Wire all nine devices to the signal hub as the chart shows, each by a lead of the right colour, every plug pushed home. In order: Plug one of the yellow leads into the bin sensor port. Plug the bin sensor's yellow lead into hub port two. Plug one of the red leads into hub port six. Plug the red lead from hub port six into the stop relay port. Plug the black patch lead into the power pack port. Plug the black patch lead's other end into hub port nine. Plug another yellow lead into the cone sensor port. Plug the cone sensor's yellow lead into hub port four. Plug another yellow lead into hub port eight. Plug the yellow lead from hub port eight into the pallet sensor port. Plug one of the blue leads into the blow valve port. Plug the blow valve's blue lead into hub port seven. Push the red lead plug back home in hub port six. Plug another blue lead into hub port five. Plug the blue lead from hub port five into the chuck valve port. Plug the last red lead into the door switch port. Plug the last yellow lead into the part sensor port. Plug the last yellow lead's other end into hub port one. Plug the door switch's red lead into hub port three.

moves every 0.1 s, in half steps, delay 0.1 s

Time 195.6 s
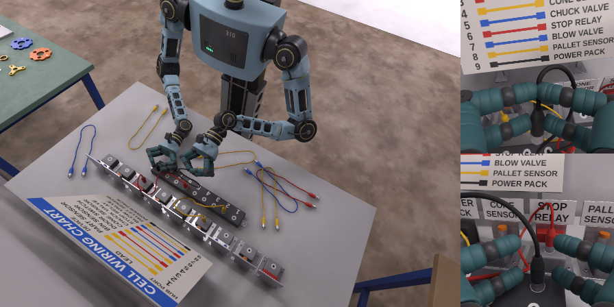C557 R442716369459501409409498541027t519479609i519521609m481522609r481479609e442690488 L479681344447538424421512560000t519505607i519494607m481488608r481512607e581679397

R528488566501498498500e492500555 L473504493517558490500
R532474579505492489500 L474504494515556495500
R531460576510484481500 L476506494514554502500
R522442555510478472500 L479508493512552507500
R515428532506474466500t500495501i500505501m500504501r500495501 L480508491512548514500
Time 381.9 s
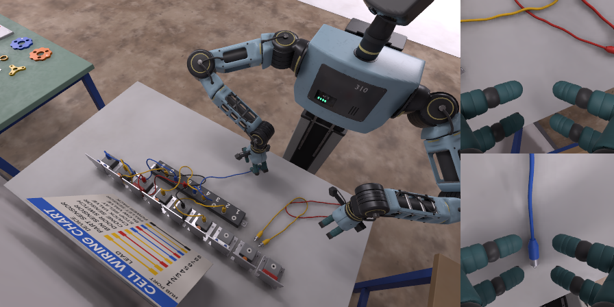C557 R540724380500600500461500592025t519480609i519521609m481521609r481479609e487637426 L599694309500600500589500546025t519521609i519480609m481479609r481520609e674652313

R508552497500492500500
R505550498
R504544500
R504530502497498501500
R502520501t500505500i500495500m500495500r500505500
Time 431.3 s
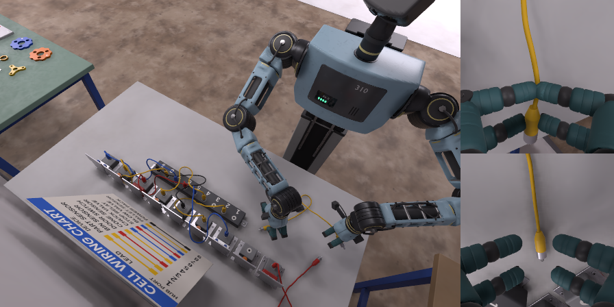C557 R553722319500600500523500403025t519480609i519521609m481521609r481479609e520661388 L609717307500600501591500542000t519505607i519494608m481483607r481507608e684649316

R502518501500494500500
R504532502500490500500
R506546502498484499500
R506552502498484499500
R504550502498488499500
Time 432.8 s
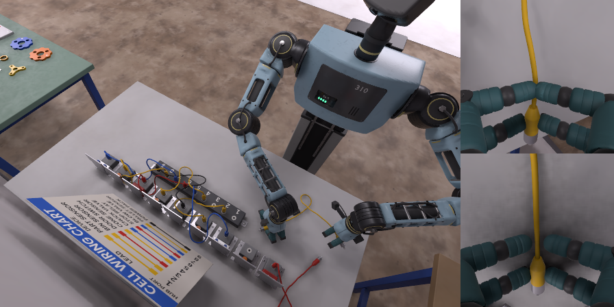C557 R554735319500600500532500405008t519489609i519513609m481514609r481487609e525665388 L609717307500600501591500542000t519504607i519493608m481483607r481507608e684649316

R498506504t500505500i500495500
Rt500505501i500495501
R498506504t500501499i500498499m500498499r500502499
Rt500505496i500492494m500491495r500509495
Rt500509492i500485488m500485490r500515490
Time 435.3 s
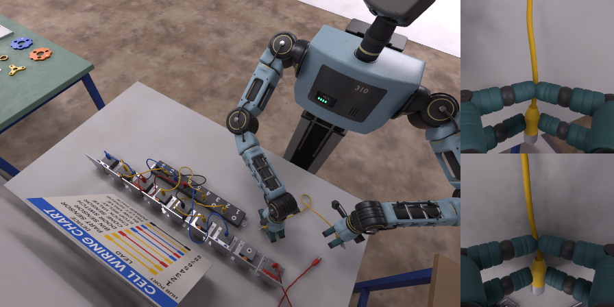C557 R553732319502600499532498405000t519493608i519508608m481513608r481489607e523664389 L607713306498600500590502544000t519504607i519493608m481483607r481507608e683649315

R438396502474508454500 L447434502512460540500
R430400505469514444500 L450442501519454547500
R430410512470518437500 L452450501524452551500
R437422517471524436500 L458454497528452553500
R443434522473528434500 L463458495532454553500
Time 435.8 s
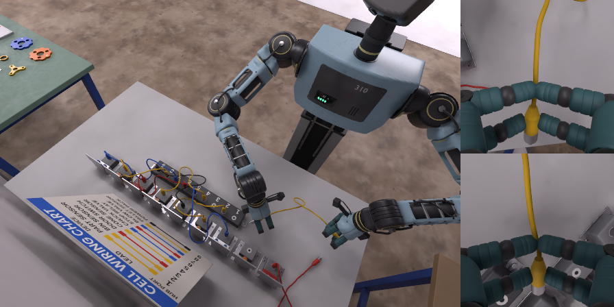C557 R542713319533592480520473406000t519493608i519508608m481513608r481489607e507662403 L596701307469595506571518568000t519504607i519493608m481483607r481507608e688646317

R452446527475534435500 L468460493534454553500
R457456530479538437500 L473462493536456554500
R463466532481544438500 L476466490536456554500
R467474532483546438500 L481468490536456554500
R472480531486550440500 L484472487534456553500
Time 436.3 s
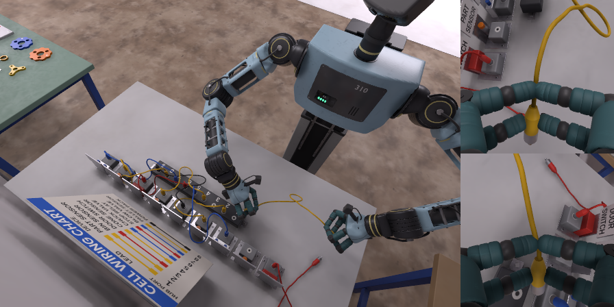C557 R534702324559567455481457412000t519494608i519508608m481513608r481489607e501666423 L589693305435575512539519590000t519504607i519493608m481483607r481507608e696643322

R473484532487552443500 L487472486532454553500
R476490531488556445500 L490476483528452553500
R477496529489558448500 L493476482524450551500
R478504527490560452500e531514587 L494480482518448549500
R478512521491562455500 L497482481514444545500
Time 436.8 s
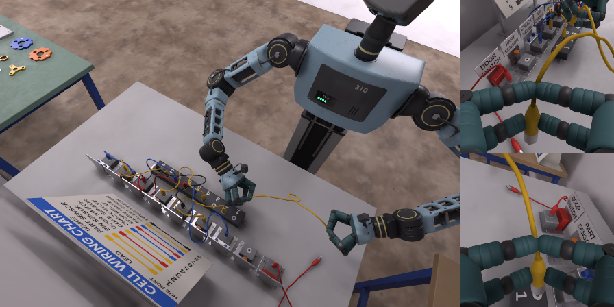C557 R529699329558539428436466430000t519495607i519507608m481513608r481489607e504670443 L586687302411545500504507600000t519505607i519493609m481483607r481507608e703640327

R479520513492564458500 L498486480507440540500
R482524506493566460500 L498486480502438536500e504536521
R485526500493566465500 L498484480496438529500e495540513
R488526497493564471500 L494482482493440521500e486546507
R491524496493562475500 L491482485493450512500e480544500
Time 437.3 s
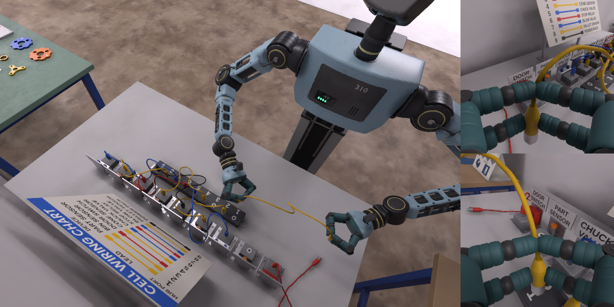C557 R525703330530523407407486467000t519495607i519507607m481513608r481489607e512674455 L585683297409522465464499593000t519505607i519493609m481483607r481507608e705644331

R493520495492560477500 L489484489494464504500e479538498
R493520495493562482500 L491490496e484526497
R493520495492564484500 L494494500e490514498
R495522496492568488500 Le496504498
R497522497493572491500
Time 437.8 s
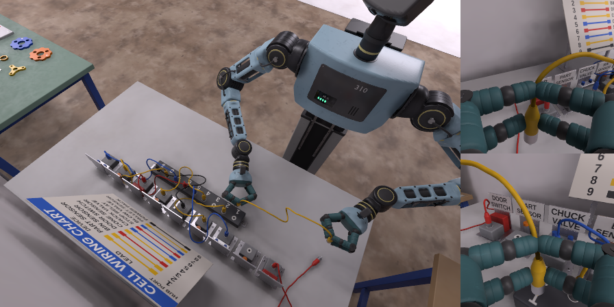C557 R522706328491515402400499509000t519495607i519506607m481513608r481489607e514675455 L583680294417518447446500584000t519505607i519493609m481483607r481507608e702651331

R500520496492574494500e595564460
R500518496492576499500
R500518494490576504500
R499516491490576509500
R497512486490572513500
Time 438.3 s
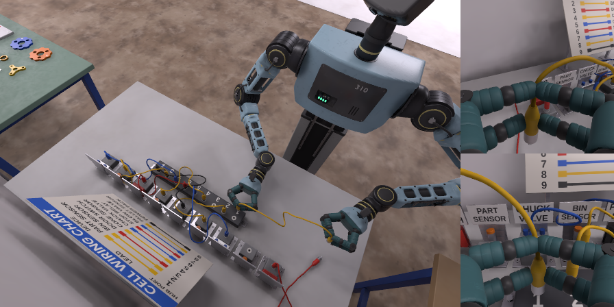C557 R520710326445510417417503556000t519495607i519506607m481513608r481489607e531687446 L583680294417518447446500584000t519505607i519493609m481483607r481507608e702651331

R493508482491564516500
R487504479495546513500
R483500480496528509500
R484498487
hold
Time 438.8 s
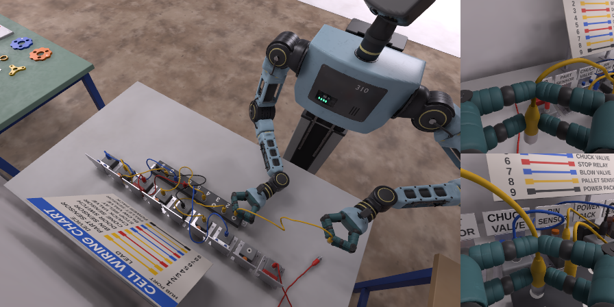C557 R517712323419500441441500581000t519495607i519506607m481513608r481489607e547692429 L583680294417517447446500584000t519505607i519493609m481483607r481507608e702651331

hold
hold
hold
hold
hold
hold
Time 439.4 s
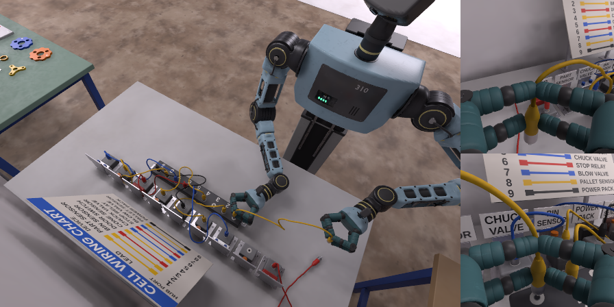C557 R516712322419500442442500581000t519495607i519506607m481513608r481489607e548691427 L583680294417517447446500584000t519505607i519493609m481483607r481507608e702651331

hold
R499502502501500498500
R500506500502498496500
R501510498
R500512500
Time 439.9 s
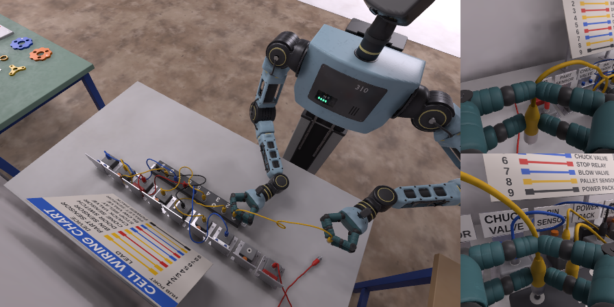C557 R516712322419501442442500581000t519495607i519506607m481513608r481489607e548691427 L583680294417517447446500584000t519505607i519493609m481483607r481507608e702651331

R500512500
R501512503
R501514503m500484488
R500516504
R500518504
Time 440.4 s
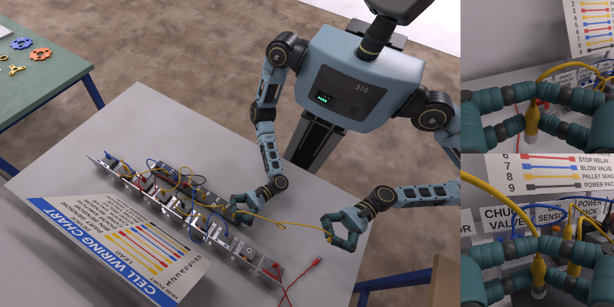C557 R517714322419501441441500581000t519495607i519506607m481513608r481489607e548691426 L583680294417517447446500584000t519505607i519493609m481483607r481507608e702651331

R500520504
R500520504
hold
R499508502
R500502504
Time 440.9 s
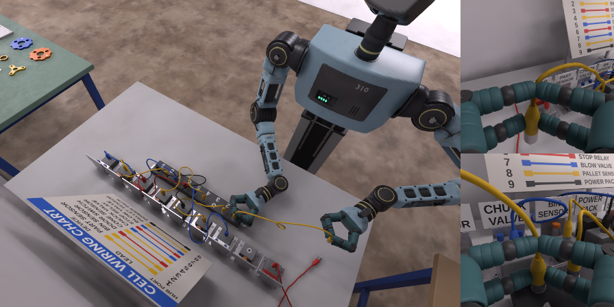C557 R517716322419501441441500581000t519495607i519506607m481513609r481489608e548691426 L583680294417517447446500584000t519505607i519493609m481483607r481507608e702651331

hold
Li500515486
R501502503
hold
hold
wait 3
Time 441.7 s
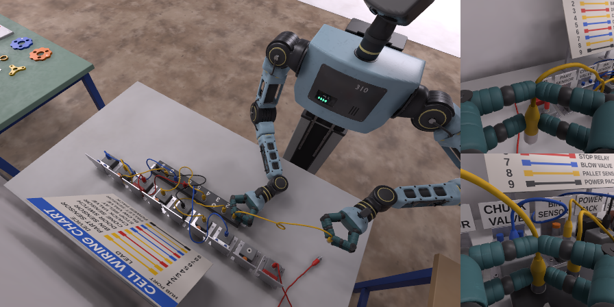C557 R517716322419501441441500581000t519495607i519506607m481513609r481489608e548691426 L583680294417517447446500584000t519505607i519493609m481483607r481507608e702651331

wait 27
Rt500507494i500489490m500486488r500513489
R499500502t500499499i500497496m500493494r500506495
Rt500490501i500509501m500503499r500495500
R501500503t500486502i500515502m500507500r500491501
Rt500486502i500516502m500508500r500490501
R503498503500500500500t500490502i500511502m500507501
R502498505t500496501i500504501m500503501r500497501
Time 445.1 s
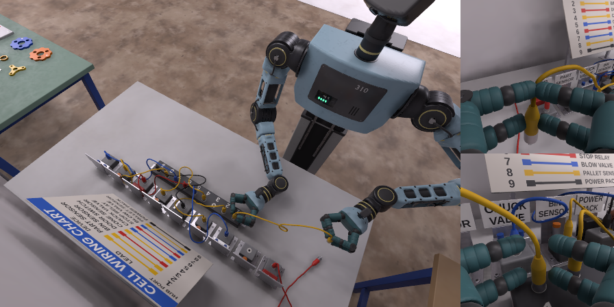C557 R517716322419502441441500581022t519481609i519520609m481520609r481481609e548691426 L583680294417517447446500584000t519505607i519493609m481483607r481507608e702651331

R504498506
R511498511t500501500i500499500m500499500
R522496520e503502514
R548488540e510504533
R572476556500496500500
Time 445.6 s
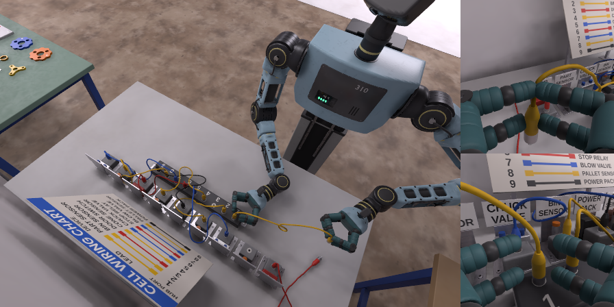C557 R519716324419502441441500581026t519479609i519521609m481521609r481479609e549692427 L583680294417517447446500584000t519505607i519493609m481483607r481507608e702651331

R584446564497486501500
R578416561491474505500t500495501i500505501m500505501r500495501 L498498504
R561396550481460509500t500484511i500517512m500518512r500483512 L492498508
R538390538472450514500t500485513i500518514m500519514r500482514e416476582 L479498515
R508402534471442516500e379460577 L453500524497498503500
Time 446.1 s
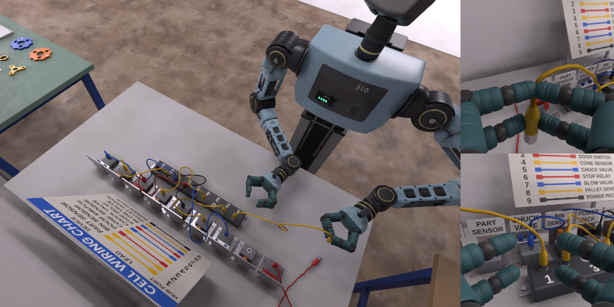C557 R534702334429497429429502571043t519470616i519529615m481529615r481471615e548692442 L583680295417517447446500584000t519505607i519493609m481483607r481507608e702651331

R479422535473436517500t500494505 L428504532493494506500
R452448541481432518500t500496502m500502502 L404524531488488508500
R434470544490432518500 L393548527485482511500
R421488547504434517500 L404584522485480509500
R416498549518438514500 L421612519490480509500
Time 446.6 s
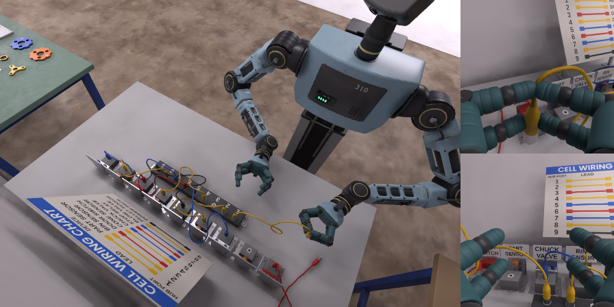C557 R529689341467480408406501534063t519460623i519540623m481540623r481460623e521679457 L567685299420510440440503580000t519505607i519493609m481483607r481507608e689667333

R417498558532448511500 L429626514494482508500
R424496568544460508500 L423626507497486507500e386566549
R432490580553478503500 L403604498499488508500e367546533
R437488586556494495500 L383576490499492508500e351528518
R441490592556510487500 L377546478500494506500e349510508
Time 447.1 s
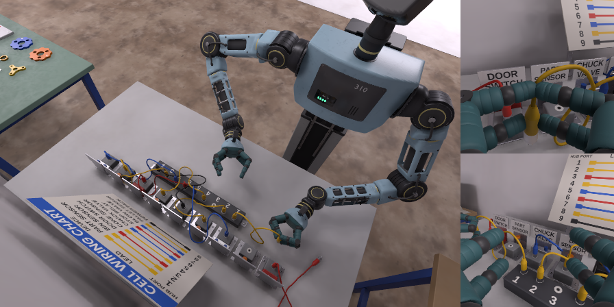C557 R513689354497505400400492503063t519460623i519540623m481540623r481460623e497645466 L550707300427502431431502573000t519505607i519493609m481483607r481507608e666685343

R443494593551520482500 L384524471500496504500
R451500579537520485500 L413508470
R462504560524516490500 L444502472
R478506536 L473500482
R490504519
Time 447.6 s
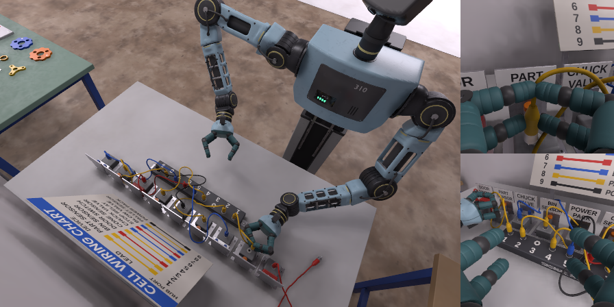C557 R503690370490533406401500511063t519460623i519540623m481540623r481460623e493611464 L530711294429499430430500571000t519505607i519493609m481483607r481507608e641685344

R497500507
L501500498
hold
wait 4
R506500500 L504498500
R507500499 L505500498
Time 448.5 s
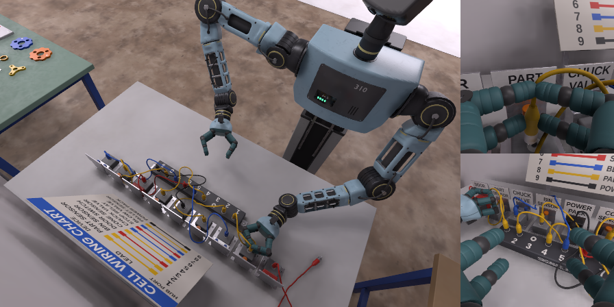C557 R502690371489534407401500512063t519460623i519540623m481540623r481460623e494609464 L529712294429500430430500571000t519505607i519493609m481483607r481507608e639684344

hold
R504498500 L504500500
hold
hold
L501494503
L499492502
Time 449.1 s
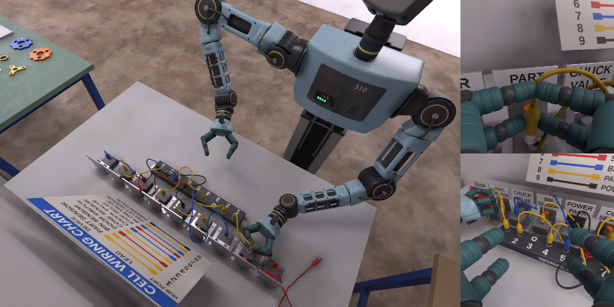C557 R502690371489534407401500512063t519460623i519540623m481540623r481460623e494609464 L530712293429500430430500571000t519505607i519493609m481483607r481507608e639684344

L500494500
L503500499
L503504497
L504506502
L497504518
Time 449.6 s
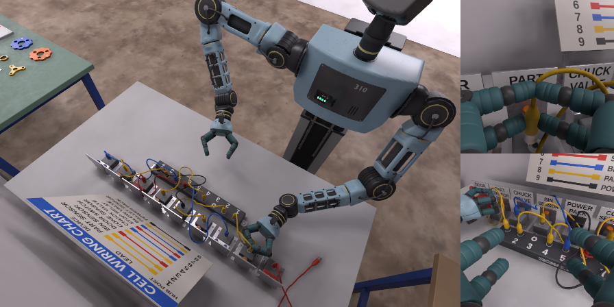C557 R502690371489534407401500512063t519460623i519540623m481540623r481460623e494609464 L529712293429500430430500571000t519505607i519493609m481483607r481507608e639684344

L490502535
L484500548
L481498551
L486498538
L494498519
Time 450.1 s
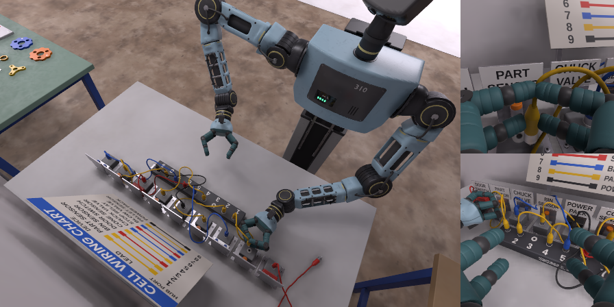C557 R502690371489534407401500512063t519460623i519540623m481540623r481460623e494609464 L527712299429500430430500571000t519505607i519493609m481483607r481507608e637685347

L507498490
L515498465
L519498456
L517498459
L512498472
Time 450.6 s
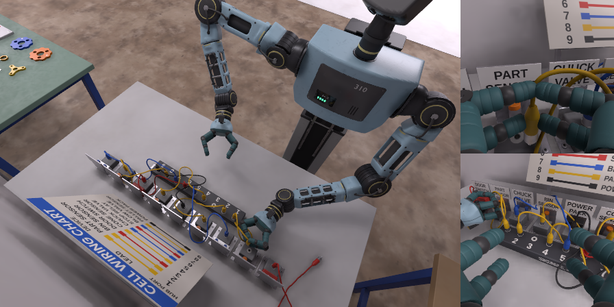C557 R502690371489534407401500512063t519460623i519540623m481540623r481460623e494609464 L527712298429500430430500571000t519505607i519493609m481483607r481507608e638685346

hold
hold
hold
hold
L504498500503500503500
L506498496508500508500e499496493
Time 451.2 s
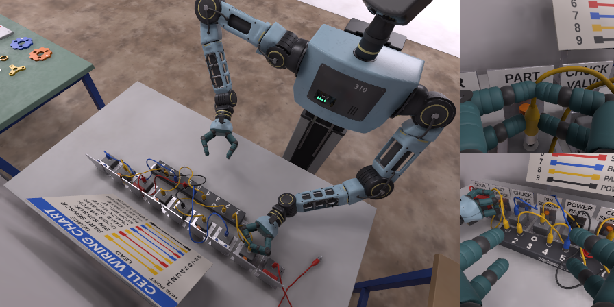C557 R502690371489534407401500512063t519460623i519540623m481540623r481460623e494609464 L528712294429500430430500571000t519505607i519493609m481483607r481507608e638684345

L504502495509500510500
L504506495
L504510500
L504512502
L505514504
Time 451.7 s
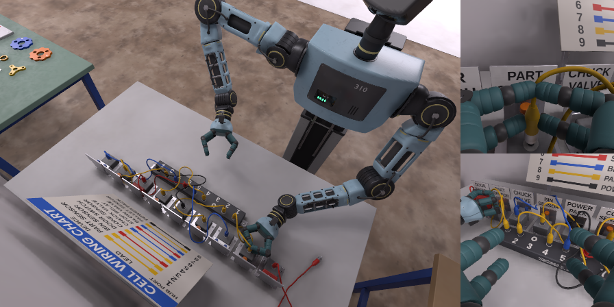C557 R502690371489534407401500512063t519460623i519540623m481540623r481460623e494609464 L529713293429500430430494571000t519505607i519493609m481483607r481507608e638684344

L506516502
L506518502
L504520502
L504522502
hold
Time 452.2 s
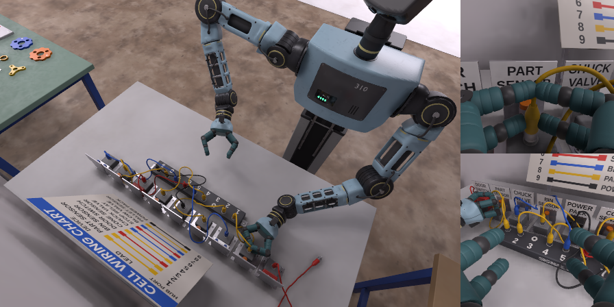C557 R502690371489534407401500512063t519460623i519540623m481540623r481460623e493609464 L529714294429499430430494571000t519505607i519493609m481483607r481507609e637683344

L504510502
L504506502
L504502502
hold
hold
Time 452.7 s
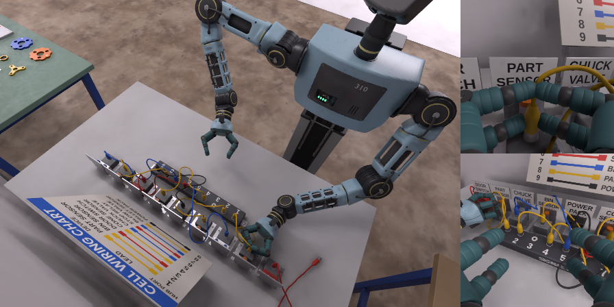C557 R502690371489534407401500512063t519460623i519540623m481540623r481460623e494609464 L529715294429500430430494571000t519505607i519493609m481483608r481507609e637683345

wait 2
L504502502t500493494i500513487m500514490r500487488
L504500502t500502498i500503494m500508495r500497494
Lt500510501i500491499m500499500r500509499
L504498502t500513502i500487500m500496501r500513500
Lt500516503i500485502m500496502r500513501
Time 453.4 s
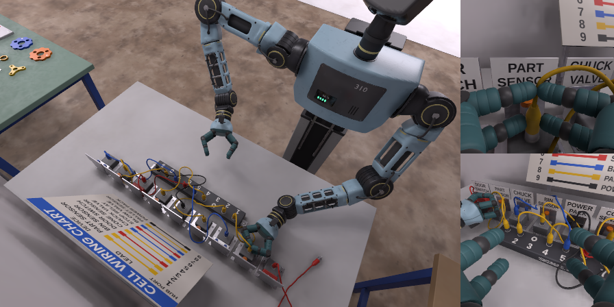C557 R502690371489534407401500512063t519460623i519540623m481540623r481460623e494609464 L529715294429500430430494571004t519510607i519490607m481482608r481511608e637684345

Lt500509502i500491502m500496502r500509501
L505498504i500496501m500498501r500504501
L507498505m500499500r500501500
L513498510m500501500r500499500
L522496520t500499500m500501500
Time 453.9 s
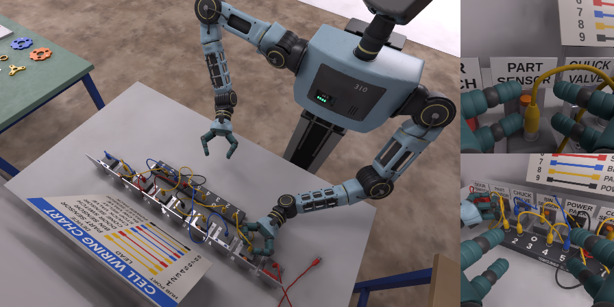C557 R502690371489534407401500512063t519460623i519540623m481540623r481460623e494609464 L529715294429500430430494571026t519521609i519479609m481478609r481522609e638684345

L540492539
L557486555501502498500e576518510
L564470564504512495500
L564450564509522493500t500505501i500496501m500495501r500505501
L555424554515534495500t500516510i500483512m500482512r500518512
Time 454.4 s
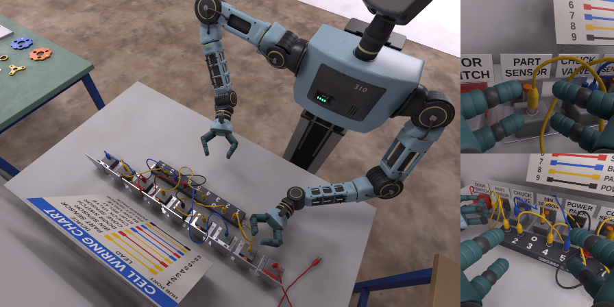C557 R502690371489534407401500512063t519460623i519540623m481540623r481460623e494609464 L538712303427503432432494573026t519521609i519479609m481479609r481521609e649687347

L547404544519544501500t500519514i500482514m500481514r500519514
L548392529521550511500r500515512
L557392520524552521500
L572418509522550520500m500498502
L584450503519550517500
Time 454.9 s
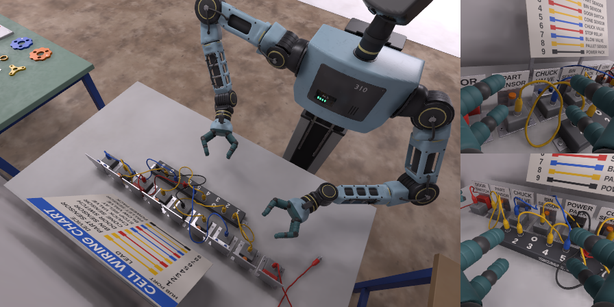C557 R502690371489534407401500512063t519460623i519540623m481540623r481460623e494609464 L548694310410507457456480588063t519540623i519461623m481460623r481540623e672681339

L590484499515548506500
L597510497513548495500
L604526496509548478500
L608532496506548466500
L603530493502544455500
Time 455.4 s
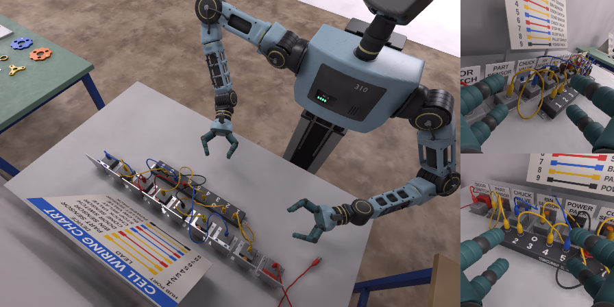C557 R502690371489534407401500512063t519460623i519540623m481540623r481460623e494609464 L566693311401512489486471595064t519540624i519460623m481460623r481540624e689676345

L593528490499538445500t500495495i500508492m500508492r500492492
L582526485495528439500t500486487i500514487m500514487r500486487
L573524481494520437500
L567522476491512433500t500490491i500509491m500509491r500491491
L562524472492506432500t500492496i500508496m500508496r500492496
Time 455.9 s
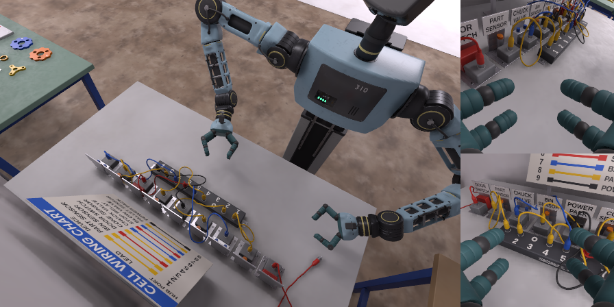C557 R502690371489534407401500512063t519460623i519540623m481540623r481460623e494609464 L583699309412547510498475597038t519527612i519473612m481473612r481528612e700657333

L558526470491502429500t500497499i500505498m500505498r500495498
L557528468491498429500t500498499i500502499m500502499r500498499
L553530466491494429500t500497499i500504498m500504498r500496498
L553534466492490427500t500498499i500501499m500501499r500498499
L552540465492488427500t500499500i500501500m500501500r500499500
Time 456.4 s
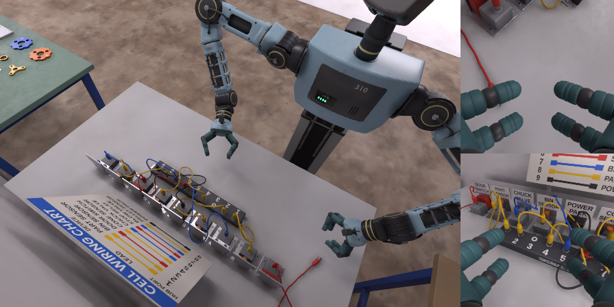C557 R502690371489534407401500512063t519460623i519540623m481540623r481460623e494609464 L595706303444582507489484598026t519521609i519479609m481479609r481521609e698650326

L551546467494486428500
L546556469495486429500
L542564472498484434500
L533560477498488447500
L526552485498490464500
